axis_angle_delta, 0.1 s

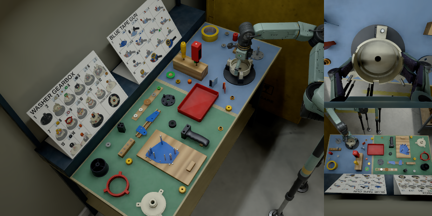R 672 -42 57, 2 1 -100, 30 -95 0, 108. Base. Camera 13 1006 1343, 48 -35 -80, -69 -72 -10

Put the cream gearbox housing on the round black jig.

gripper: 12.0
